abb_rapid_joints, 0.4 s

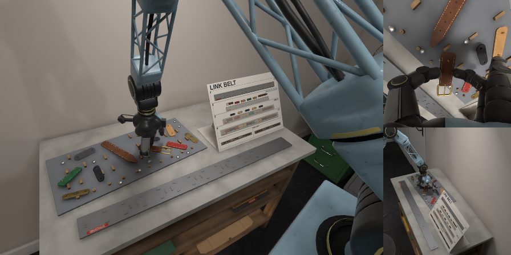R joints -9 45 -12 109 13 23 34, 707 -19 72, 8 -5 -100, 70 -71 9, 24, tips 0 -26 158, 30 107 171, 0 22 161, -30 95 176. Torso joints 550. Camera 161 298 633, 57 -57 -59, -67 -74 6
MoveAbsJ [-8.8,44.6,-11.7,109.0,13.1,23.1,34.3], vmax, fine, tool0;
g_MoveTo 24.0;
Set_thumb [0.0,-25.6,157.7];
Set_index [30.3,107.0,171.0];
Set_middle [0.0,21.7,160.5];
Set_ring [-30.3,95.3,175.9];
Set_torso [550.0];

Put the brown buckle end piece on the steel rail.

MoveAbsJ [-2.6,42.4,-1.5,112.3,2.3,20.6,11.8], vmax, fine, tool0;
g_MoveTo 9.3;
Set_thumb [0.0,-21.2,155.6];
Set_index [30.3,108.4,170.3];
Set_middle [0.0,12.8,156.4];
Set_ring [-30.3,94.4,176.4];
